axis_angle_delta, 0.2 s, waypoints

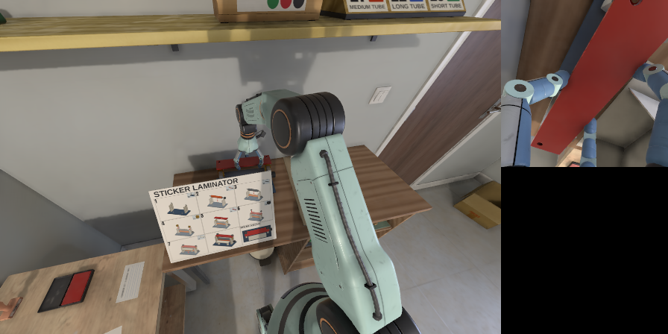R 607 45 157, 4 0 -100, -99 11 -4, 85, tips 0 -27 148, 49 38 146, -48 38 146. Base. Camera 47 188 715, 67 -19 -72, -27 -96 0

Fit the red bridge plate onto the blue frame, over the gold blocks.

position: 0.0 0.0 -0.3; rotation: 0.93 -0.35 0.07 0.1; gripper: 6.9; thumb: 0.0 3.0 -1.4; index: -1.2 -1.9 0.0; middle: 1.2 -2.0 0.0
base: 0.0 0.0 0.0
